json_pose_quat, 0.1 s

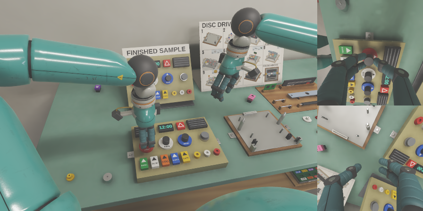R 521 -175 927, 0 0 -100, -50 86 0, 40, tips 0 -29 145, 12 28 146, -12 28 146. L 419 116 869, -1 -1 -100, 100 -1 -1, 14, tips 0 15 145, 12 -16 146, -12 -16 146. Base. Camera 69 153 1319, 73 -16 -67, -20 -98 1
{"right": {"position": [0.521, -0.175, 0.927], "rotation": [0.001, 0.260, -0.966, 0.002], "gripper": 0.040, "thumb": [0.000, -0.029, 0.145], "index": [0.012, 0.028, 0.146], "middle": [-0.012, 0.028, 0.146]}, "left": {"position": [0.419, 0.116, 0.869], "rotation": [0.003, -0.711, -0.703, 0.007], "gripper": 0.014, "thumb": [0.000, 0.015, 0.145], "index": [0.012, -0.016, 0.146], "middle": [-0.012, -0.016, 0.146]}, "base": [0.000, 0.000, 0.000]}

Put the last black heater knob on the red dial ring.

{"left": {"position": [0.419, 0.116, 0.865], "gripper": 0.000, "thumb": [0.000, 0.006, 0.142], "index": [0.012, -0.010, 0.144], "middle": [-0.012, -0.010, 0.144]}}
